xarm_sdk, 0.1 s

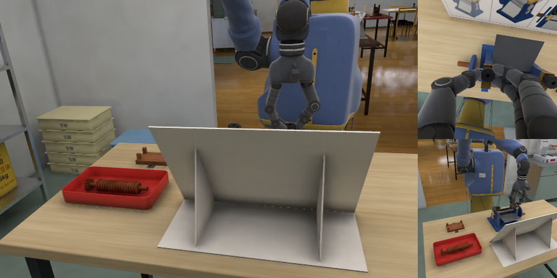R 739 107 175, 1 1 -100, 28 -96 0, 20, tips 0 -23 176, 15 19 178, -15 20 178. Camera 1589 312 492, -82 -43 -38, -44 89 -7
arm.set_servo_cartesian([738.8, 107.0, 174.7, -179.8, -0.7, 16.5])
arm.set_gripper_position(114)
arm.move_thumb(0.0, -23.5, 176.4)
arm.move_index(15.2, 19.3, 177.6)
arm.move_middle(-15.2, 19.7, 177.6)

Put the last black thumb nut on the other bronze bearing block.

arm.set_servo_cartesian([739.0, 106.7, 171.6, -179.4, -0.3, -11.0])
arm.set_gripper_position(30)
arm.move_thumb(0.0, -6.4, 170.4)
arm.move_index(15.2, 7.7, 173.6)
arm.move_middle(-15.2, 6.0, 172.8)
